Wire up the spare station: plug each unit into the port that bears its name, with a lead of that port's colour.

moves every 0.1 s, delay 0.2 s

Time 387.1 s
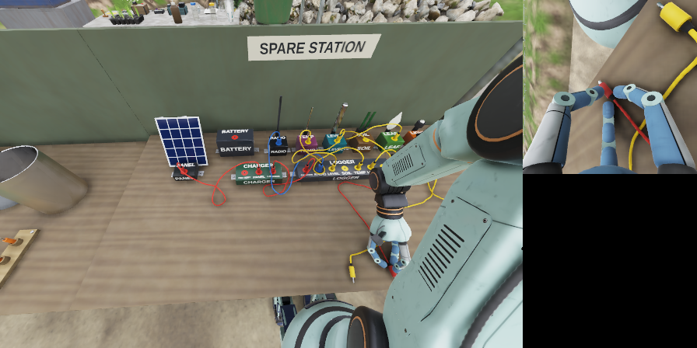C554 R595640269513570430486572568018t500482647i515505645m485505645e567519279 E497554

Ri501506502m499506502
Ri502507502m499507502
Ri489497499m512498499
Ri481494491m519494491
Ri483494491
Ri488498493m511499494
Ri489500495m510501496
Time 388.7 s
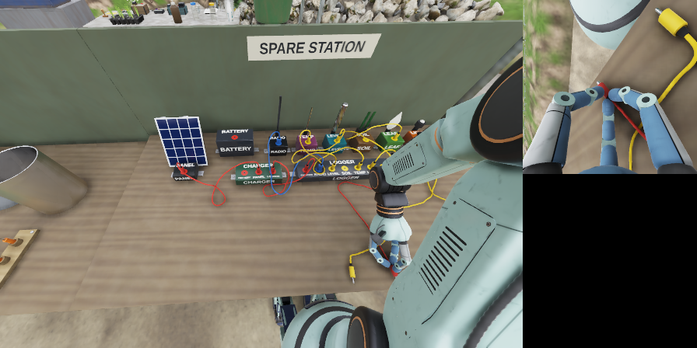C554 R594637270514570430486572568008t500482646i508502644m491502644e566518278 E497554

R459464502500504500500
R452474501501505500500
R445482500501506500500
R444489499501507501500
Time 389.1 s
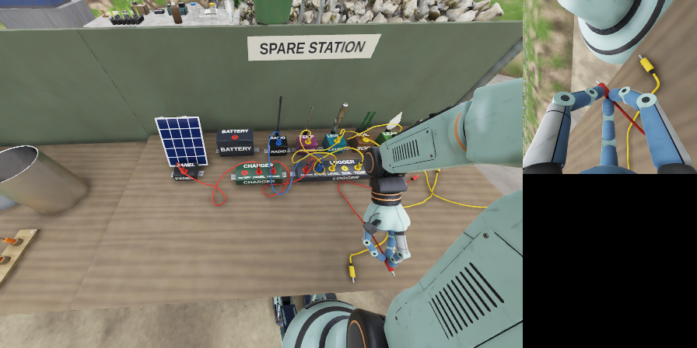C554 R579621271512571430489571570008t500482646i508502644m491503644e558510263 E497554

R444493499502508502500
R443495499502508502500
R441496499502507503500
R441497499502506503500
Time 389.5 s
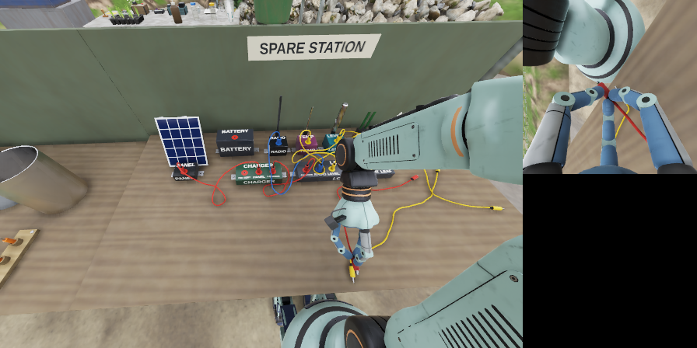C554 R555616270505573432496568573008t500482646i508502644m491503644e553507255 E497554

R442497500502505504500
R442498500503504505500
R441498501504504506500
R441498503506504506500
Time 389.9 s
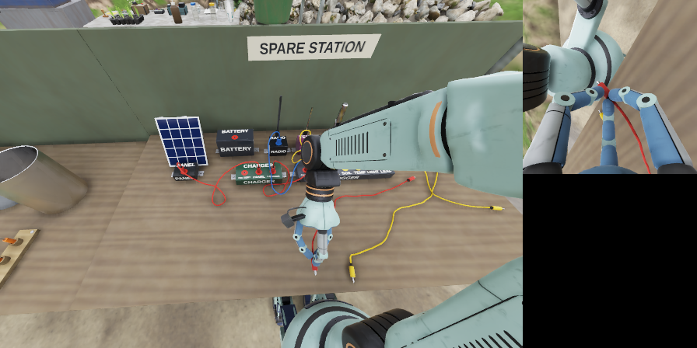C554 R531615270499575434498566575008t500482646i508502644m491503644e552506253 E497554

R444498506509503507500
R444498508511502509500
R446498510514502510500
R448499514518503511500
